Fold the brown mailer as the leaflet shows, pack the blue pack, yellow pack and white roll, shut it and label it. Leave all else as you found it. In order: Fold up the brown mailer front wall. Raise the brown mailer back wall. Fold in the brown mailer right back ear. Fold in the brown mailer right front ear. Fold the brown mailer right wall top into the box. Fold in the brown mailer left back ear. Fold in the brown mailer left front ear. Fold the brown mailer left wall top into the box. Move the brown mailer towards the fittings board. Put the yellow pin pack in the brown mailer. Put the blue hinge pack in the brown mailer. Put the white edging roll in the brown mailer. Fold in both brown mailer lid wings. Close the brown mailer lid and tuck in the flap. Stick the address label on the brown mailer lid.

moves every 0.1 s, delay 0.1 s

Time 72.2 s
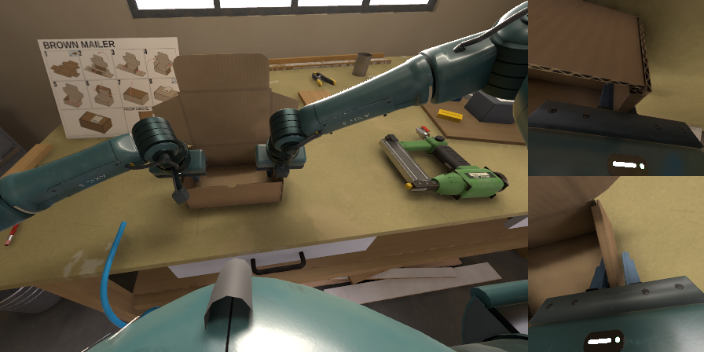C546 R510603350495591542600501509023e578516313 L454601346496590544400500491009e393562282 E493546

R502496499
R502483494e505486494
R501468488
R502460483
R502459480500500500504
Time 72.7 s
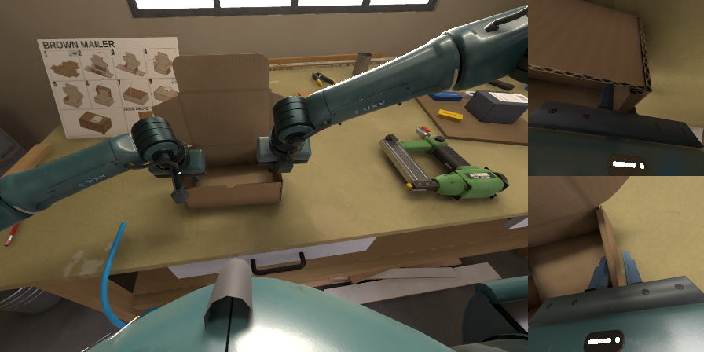C546 R511593346495590543600502509026e580511310 L454602346496590544400500492009e393562282 E493546

R505467478
R510478477499502501511
R522485476497506502500 L500500500
R535489474495511504507e537495477 L500498500
R548491472494515506500e550502468 L500494500
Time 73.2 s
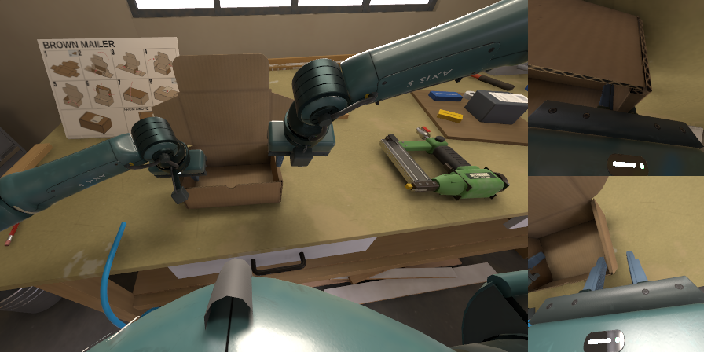C546 R517579335495591542600504504037e590503302 L454602346496590544400500492009e393562282 E493546

R558493470493518507508e560513460 L500490501
R565494470492521508500e565525450 L502491505
R568495471492523508507 L505494510
R567495473491523507500 L509496517
R566495476491523506500 L512497523501500500500
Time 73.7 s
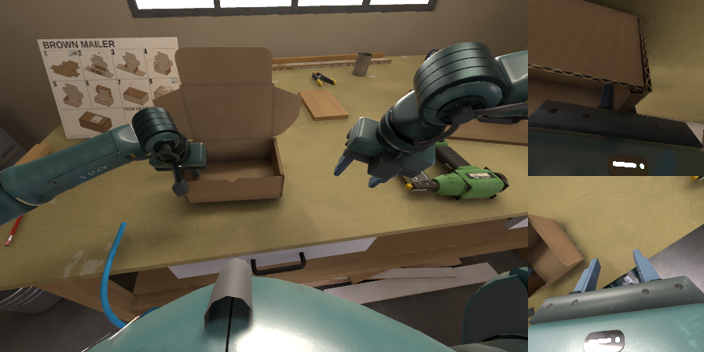C546 R551574318495595531592516465059e622513277 L455598349496590544400499492009e395561283 E493546

R566495478491524505500 L512498524
R567494479490526504506 L510499520
R572493481489531503500 L505499511
R574493482488534503500 L501499504
R563495484490530502500e499522472
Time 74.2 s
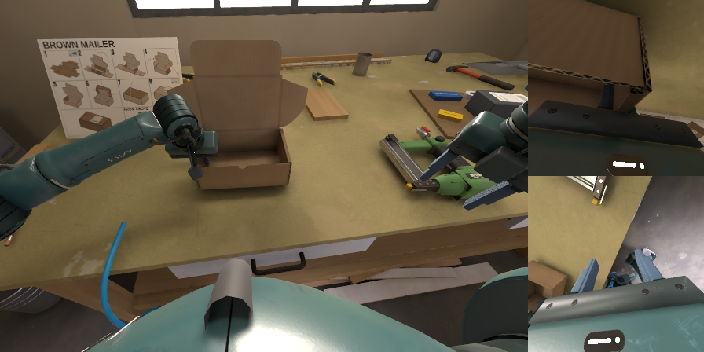C546 R588570306497599516562514423065e635545249 L460597358495590544400499492009e402560290 E493546

R549496488491524501500e500505480 L500500500
R542496491492521500500e501493483
R540496492493520500505e501486483
R539497492493520499500e501481483
R530497494495516499500e500484487 Le501503500
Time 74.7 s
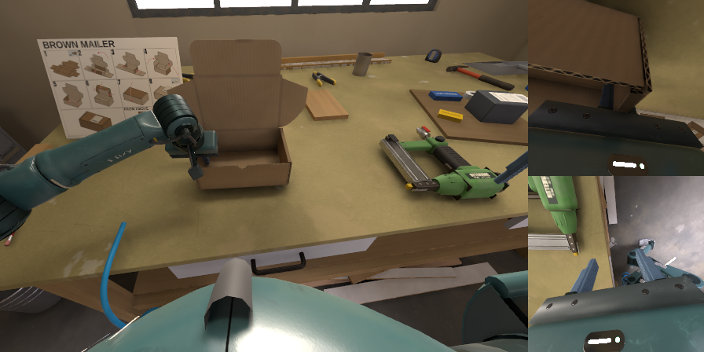C546 R613568300498600502523502403070e635549236 L460597358495590544400499492009e402560290 E493546

R515498497498508500500e500491494
R505500499e500498497
R501500500e500499499
hold
hold
hold
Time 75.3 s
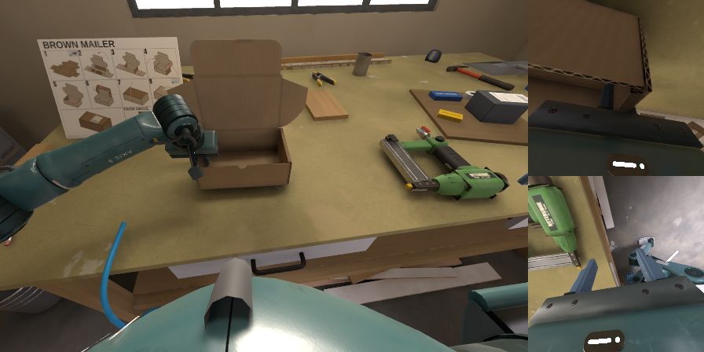C546 R619567299498600499513499401070e635544232 L460597358495590544400499492009e402560290 E493546

B499498501
B498495503
B498493505
B497491507
B496489508
R500500500500501500500 B496486510
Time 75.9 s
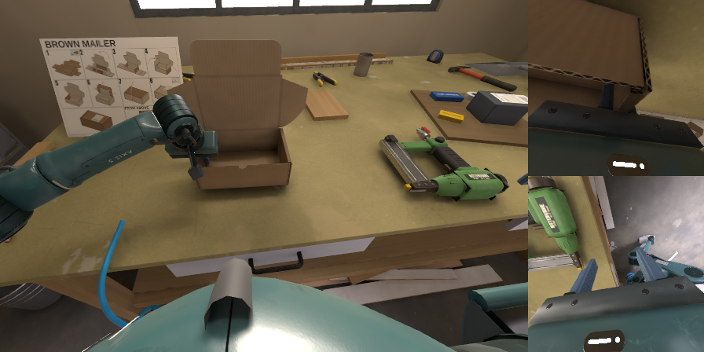C546 R619567299498600499513499401070e636544232 L460597358495590544400499492009e403560289 E493546

B495484512
B494482513
B493480514
B493477516
B493475518
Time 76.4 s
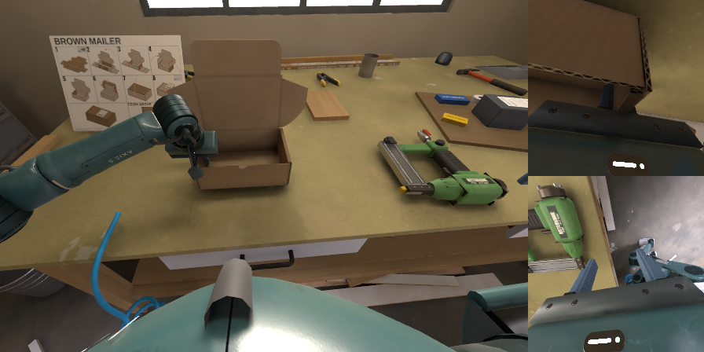C546 R619567299498600499512499401070e636544233 L460597358495590544400499492009e403560290 E493546

B492474519
B491473520
R500500499 B490471521
B490469522
B490467523
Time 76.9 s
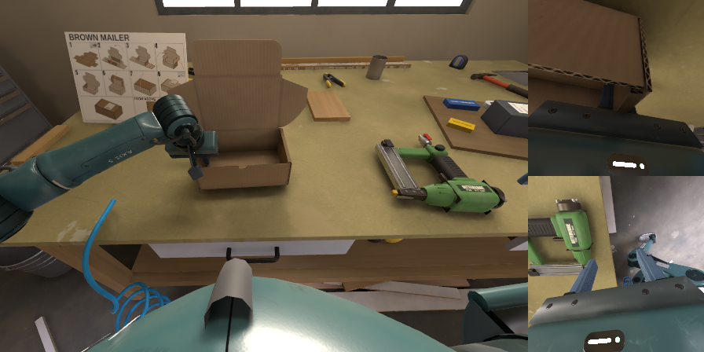C546 R619567299498600499512499401070e636544233 L460597358495590544400499492009e403560290 E493546

B490466524
B489464526
B489463527
B488463527
B488462527
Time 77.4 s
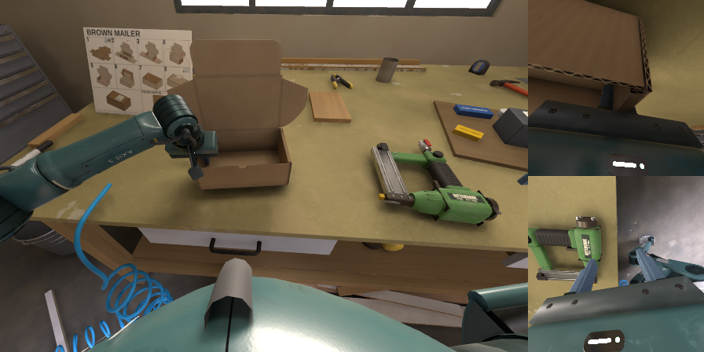C546 R619567299498600499512499401070e638544233 L460597358495590544400499492009e404560288 E493546

R500500500 B488461528
B488460529
B487460529
B487459529
B488459529
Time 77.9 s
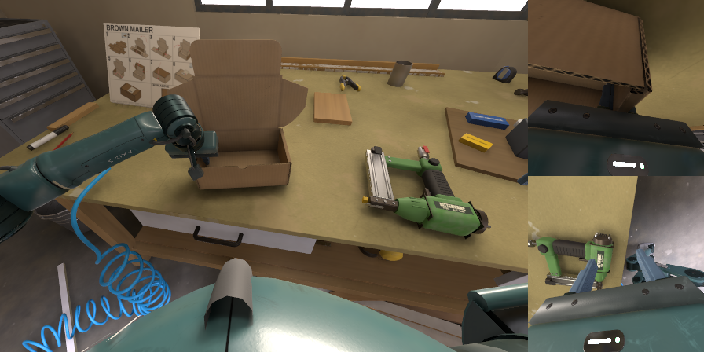C546 R619568299498600499512499401070e635544232 L460597358495590544400499492009e402560289 E493546

B488459529
B487459529
B487459529
B488460529
B488460529
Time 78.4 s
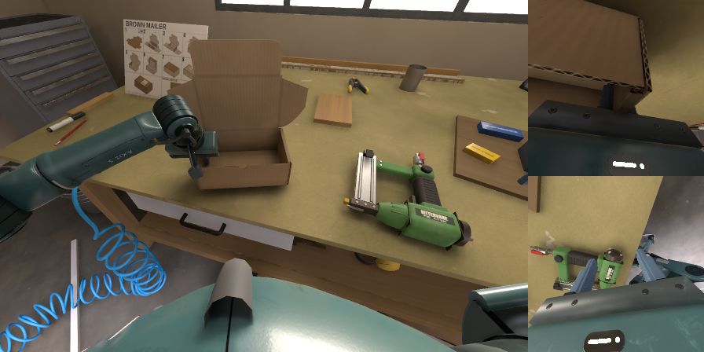C546 R619567299498600499512499401070e635544233 L460597358495590544400499492009e402560290 E493546

B488461529
B488461528
B488462527
B488463526
B489465525
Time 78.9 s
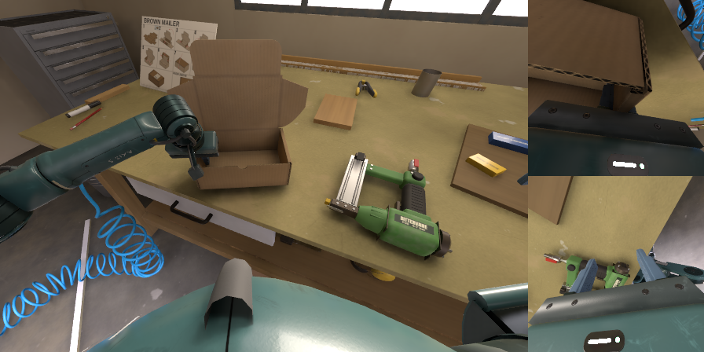C546 R619567299498600499512499401070e637544233 L460597358495590544400499492009e404560288 E493546

B490466525
B490467524
B490468523
B490470521
B491472520
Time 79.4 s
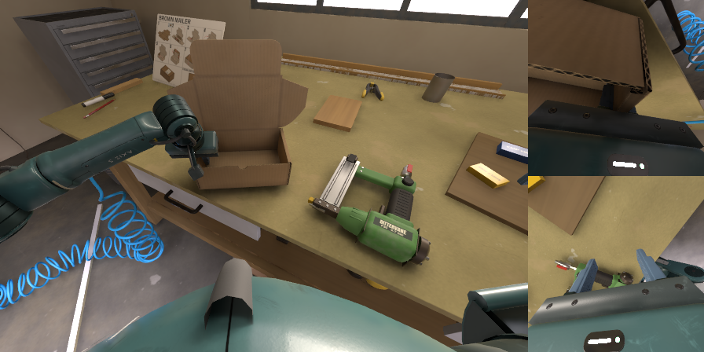C546 R619568299498600499512499401070e635544233 L460597358495590544400499492009e402560290 E493546

B492473519
B492475518
B493477517
B493479515
B494481513
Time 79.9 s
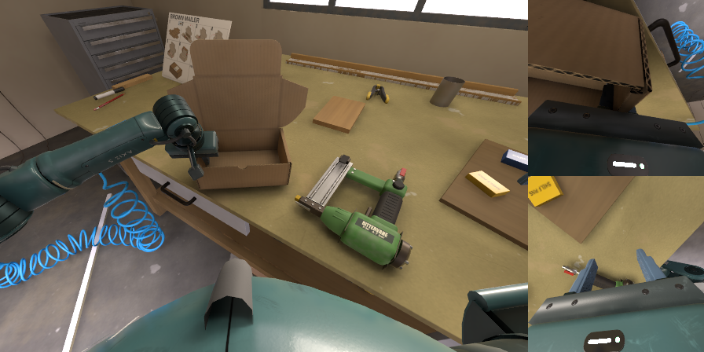C546 R619568299498600499512499401070e635544233 L460597358495590544400499492009e402560290 E493546

B494484512
B495486511
B496488509
B497490507
B498493505
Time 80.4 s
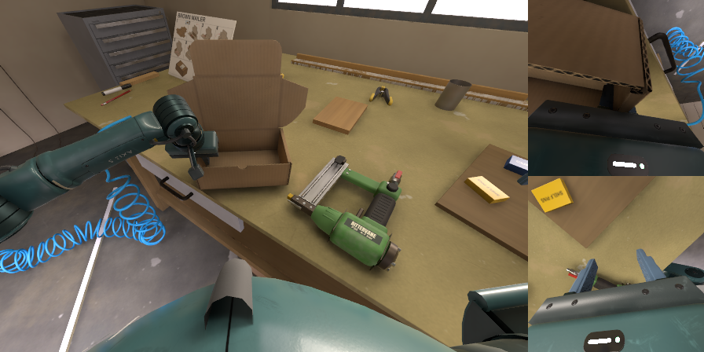C546 R619568299498600499512499401070e635544232 L460597358495590544400499492009e402560290 E493546

B498495504
hold
hold
hold
E499500
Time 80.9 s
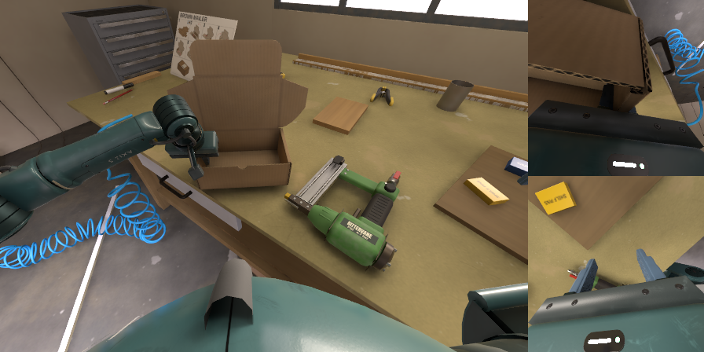C546 R619568299498600499512499401070e635544232 L460597358495590544400499492009e402560290 E493546

E484496
E459488
E435481
E428478
E444483
